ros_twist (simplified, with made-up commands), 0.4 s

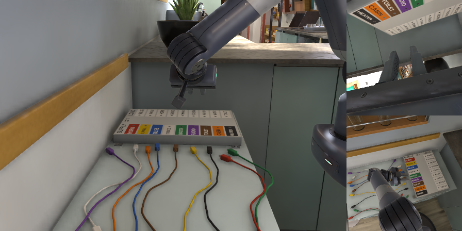R 501 -41 183, -10 -84 -53, 99 -12 -1, 23. Base. Camera 514 871 383, 5 -96 -29, -100 -6 0

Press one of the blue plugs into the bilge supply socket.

twist: {linear: {x: 0.165, y: 0.062, z: -0.075}, angular: {x: 0.14, y: -0.01, z: 0.23}}
gripper: {position: 0.023}
cmd_vel: {linear: {x: 0.000, y: 0.000}, angular: {z: 0.000}}
